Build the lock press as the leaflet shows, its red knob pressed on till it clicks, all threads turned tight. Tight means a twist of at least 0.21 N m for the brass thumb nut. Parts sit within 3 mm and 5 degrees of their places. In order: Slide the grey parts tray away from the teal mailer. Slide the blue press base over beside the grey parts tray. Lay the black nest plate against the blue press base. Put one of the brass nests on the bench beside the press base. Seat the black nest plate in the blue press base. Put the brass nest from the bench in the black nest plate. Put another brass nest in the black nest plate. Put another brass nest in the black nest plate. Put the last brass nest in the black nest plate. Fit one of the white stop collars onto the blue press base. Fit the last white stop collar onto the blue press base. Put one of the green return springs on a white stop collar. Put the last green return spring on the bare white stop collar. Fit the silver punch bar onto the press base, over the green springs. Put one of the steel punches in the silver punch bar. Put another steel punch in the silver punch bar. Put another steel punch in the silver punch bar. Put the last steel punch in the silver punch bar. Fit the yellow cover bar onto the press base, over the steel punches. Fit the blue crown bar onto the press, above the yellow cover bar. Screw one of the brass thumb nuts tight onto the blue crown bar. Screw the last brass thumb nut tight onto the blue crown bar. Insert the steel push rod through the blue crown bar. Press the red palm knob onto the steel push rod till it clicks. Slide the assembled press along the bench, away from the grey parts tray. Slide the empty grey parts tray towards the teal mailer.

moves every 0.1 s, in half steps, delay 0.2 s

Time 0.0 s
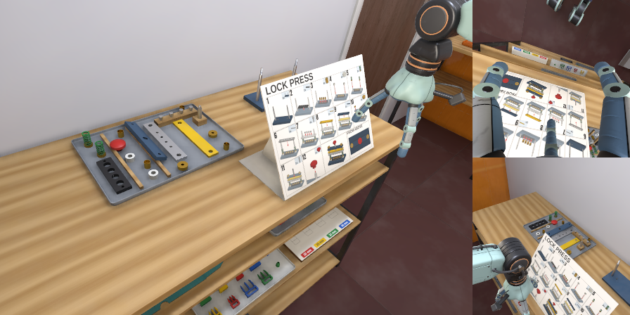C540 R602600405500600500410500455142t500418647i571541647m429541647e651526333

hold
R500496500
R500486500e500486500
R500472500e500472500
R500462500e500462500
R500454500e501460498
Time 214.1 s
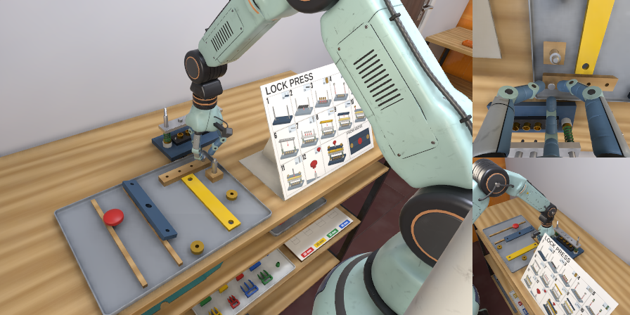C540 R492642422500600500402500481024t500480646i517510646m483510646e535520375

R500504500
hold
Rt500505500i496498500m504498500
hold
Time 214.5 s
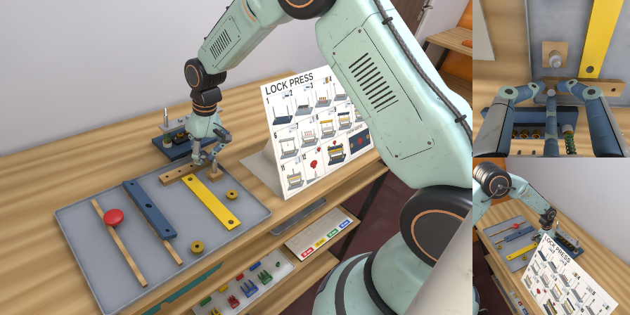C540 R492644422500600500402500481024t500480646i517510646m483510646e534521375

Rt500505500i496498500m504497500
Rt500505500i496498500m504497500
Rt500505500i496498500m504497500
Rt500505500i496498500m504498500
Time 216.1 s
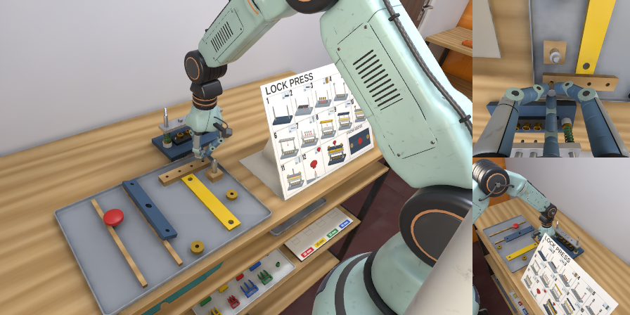C540 R492636424500600500402500481010t500488646i512507646m489507646e536517374

R494442581499494501500
R493444591499492501500
R493446591500492500500
R495452587501494501500
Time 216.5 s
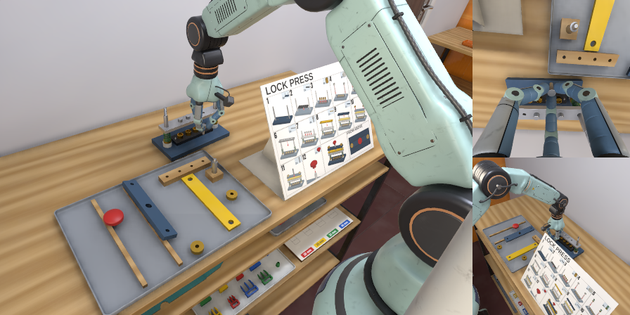C540 R491623440499600499403499476010t500488646i512507646m489507646e539520378

R496464580501496501500
R495490563501496501500
R495516544
R497534521
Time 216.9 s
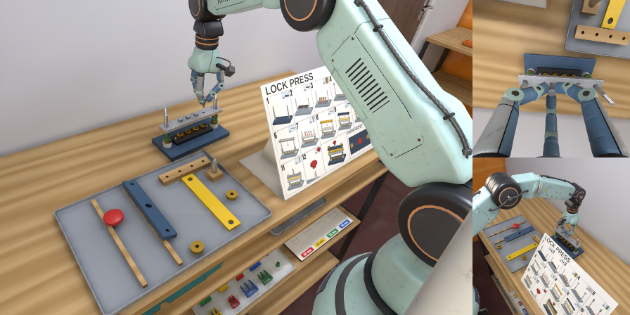C540 R490616457498600499404498473010t500488646i512507646m489507646e538531387

R499540507
R500526500
R500510500
hold
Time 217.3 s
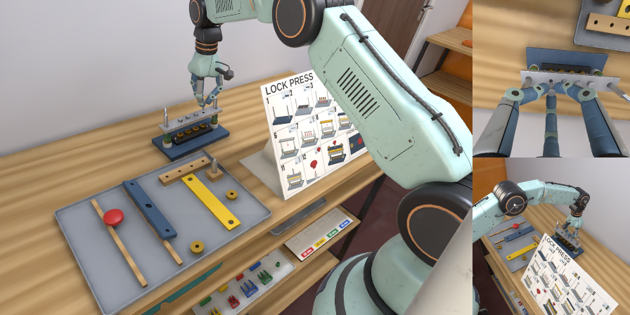C540 R490623460498600500404498472010t500488646i512507646m489507646e537536389

R500500500
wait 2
R500500500499498499500
R500502500496498499500
R500506500
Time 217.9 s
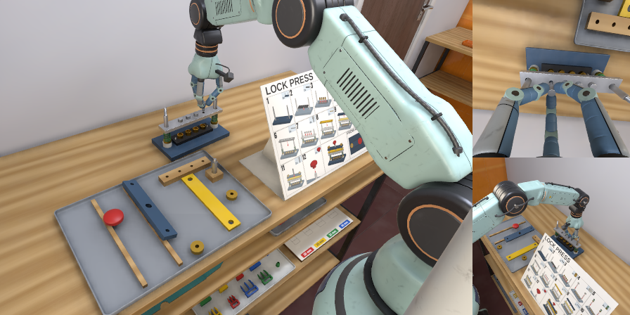C540 R490623460499600500404498472010t500488646i512507646m489507646e537537390

R500508503499500499500
R500510500
R500514500
R500520500
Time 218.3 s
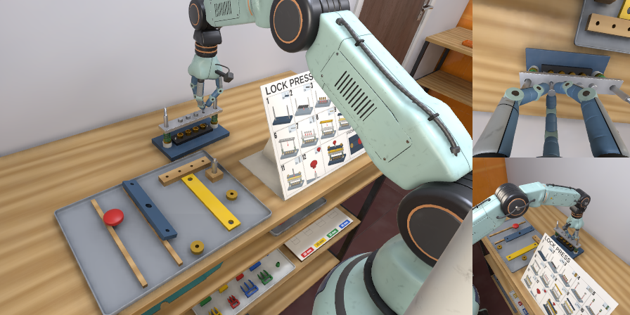C540 R490624460499600498404499471010t500488646i512507646m489507646e537539390

R500526500
R500518500
hold
hold
